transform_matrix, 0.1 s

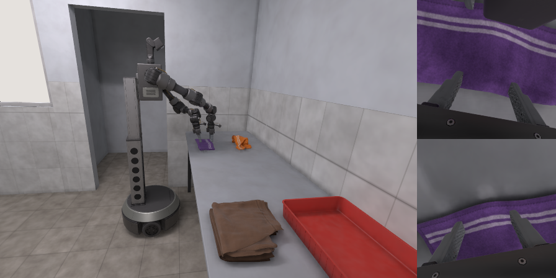R 581 -44 59, 6 1 -100, -8 -100 -1, 72. L 471 -40 59, 26 -1 -96, -7 -100 -1, 72. Base. Camera 91 -1797 638, 24 92 -30, 97 -24 4
right matrix: 0.996 -0.076 0.057 0.581 -0.076 -0.997 0.008 -0.044 0.056 -0.013 -0.998 0.059; gripper: 0.072
left matrix: 0.962 -0.074 0.262 0.471 -0.076 -0.997 -0.005 -0.040 0.262 -0.015 -0.965 0.059; gripper: 0.072
base: 0.000 0.000 0.000

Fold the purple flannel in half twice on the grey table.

right matrix: 0.998 -0.032 0.059 0.580 -0.031 -1.000 -0.003 -0.043 0.059 0.001 -0.998 0.042
left matrix: 0.964 -0.031 0.263 0.472 -0.030 -1.000 -0.007 -0.041 0.263 -0.001 -0.965 0.043
